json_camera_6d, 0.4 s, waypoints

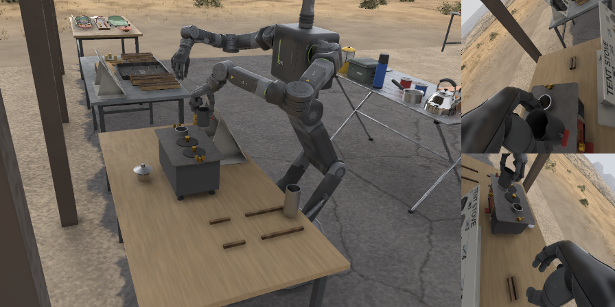R -238 -387 1928, -4 89 46, -37 41 -84, 34, tips 15 22 124, 24 71 125, 6 72 125, -10 40 66, -21 39 60. L -114 -172 1591, -5 89 46, 86 27 -43, 48, tips 15 -12 125, 24 -74 126, 6 -75 125, -10 -43 55, -22 -42 51. Base. Camera 883, 4 -89 -45
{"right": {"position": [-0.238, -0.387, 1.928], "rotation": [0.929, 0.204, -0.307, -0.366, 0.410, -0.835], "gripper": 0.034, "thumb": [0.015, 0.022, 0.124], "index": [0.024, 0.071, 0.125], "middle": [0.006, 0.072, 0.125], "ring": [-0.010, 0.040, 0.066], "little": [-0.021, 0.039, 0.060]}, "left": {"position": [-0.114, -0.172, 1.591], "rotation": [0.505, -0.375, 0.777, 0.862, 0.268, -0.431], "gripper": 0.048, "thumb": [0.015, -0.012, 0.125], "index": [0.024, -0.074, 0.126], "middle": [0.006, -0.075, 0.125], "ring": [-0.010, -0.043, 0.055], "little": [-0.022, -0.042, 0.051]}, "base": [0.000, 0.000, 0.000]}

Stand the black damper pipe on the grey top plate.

{"right": {"position": [-0.238, -0.387, 1.929], "rotation": [0.930, 0.203, -0.308, -0.366, 0.409, -0.836], "gripper": 0.034, "thumb": [0.015, 0.023, 0.124], "index": [0.024, 0.071, 0.125], "middle": [0.006, 0.072, 0.125], "ring": [-0.010, 0.040, 0.066], "little": [-0.021, 0.039, 0.060]}, "left": {"position": [-0.202, -0.194, 1.625], "rotation": [0.363, -0.413, 0.835, 0.930, 0.209, -0.301], "gripper": 0.033, "thumb": [0.018, -0.045, 0.117], "index": [0.022, -0.056, 0.122], "middle": [0.005, -0.060, 0.121], "ring": [-0.010, -0.043, 0.055], "little": [-0.022, -0.042, 0.051]}, "base": [0.000, 0.000, 0.000]}
